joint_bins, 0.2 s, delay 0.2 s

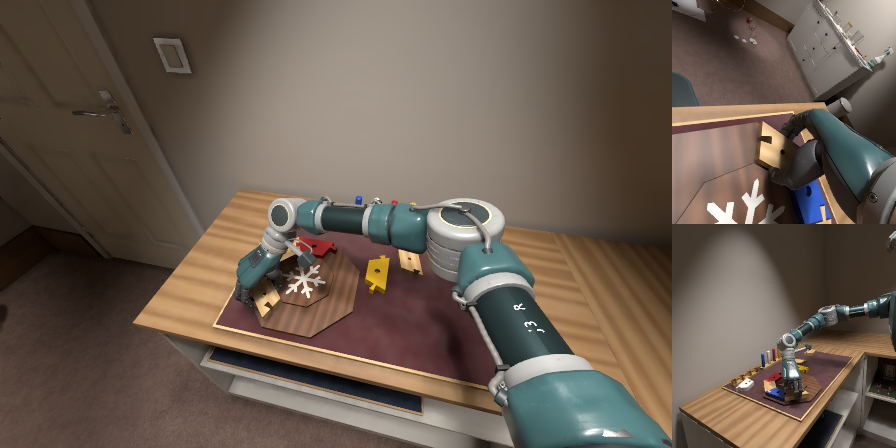R joints 82 3 -102 71 121 -59 -71, 458 192 50, 1 -1 -100, -58 81 -1, 48, tips 15 15 125, 24 77 125, 6 77 125, -10 43 56, -22 42 51. Torso joints 642. Base. Camera 136 4 607, 72 4 -70, 5 -100 0

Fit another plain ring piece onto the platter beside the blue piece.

127 128 128 127 128 128 128 88 128 128 128 128 128 128 128 128 128 128 128 128 128 128 128 128 128 128 128
